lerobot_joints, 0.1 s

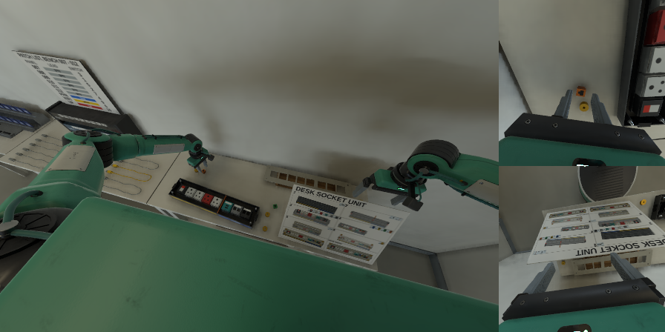R joints 86 70 -100 125 -99 80 -125, 449 -332 343, -1 0 -100, 0 100 0, 110. L joints 59 49 -98 72 79 -54 98, 582 411 61, 0 0 -100, -93 36 0, 37. Torso joints 877. Base. Head 14 55. Camera 125 17 857, 55 14 -82, 24 -97 0
{"right_j1.pos": 85.8, "right_j2.pos": 70.2, "right_j3.pos": -99.6, "right_j4.pos": 124.6, "right_j5.pos": -98.8, "right_j6.pos": 79.8, "right_j7.pos": -124.8, "right_grip.pos": 100, "left_j1.pos": 59.3, "left_j2.pos": 48.6, "left_j3.pos": -98.5, "left_j4.pos": 71.8, "left_j5.pos": 78.6, "left_j6.pos": -53.9, "left_j7.pos": 97.6, "left_grip.pos": 34, "t1.pos": 876.8, "forward.pos": 0.0, "left.pos": 0.0, "turn_left.pos": 0.0, "pan.pos": 14.1, "tilt.pos": 55.1}

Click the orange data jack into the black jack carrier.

{"right_j1.pos": 85.8, "right_j2.pos": 70.2, "right_j3.pos": -99.6, "right_j4.pos": 124.6, "right_j5.pos": -98.8, "right_j6.pos": 79.8, "right_j7.pos": -124.8, "right_grip.pos": 100, "left_j1.pos": 58.7, "left_j2.pos": 48.0, "left_j3.pos": -98.3, "left_j4.pos": 70.6, "left_j5.pos": 78.8, "left_j6.pos": -53.5, "left_j7.pos": 96.9, "left_grip.pos": 34, "t1.pos": 876.8, "forward.pos": 0.0, "left.pos": 0.1, "turn_left.pos": 0.0, "pan.pos": 14.1, "tilt.pos": 55.1}
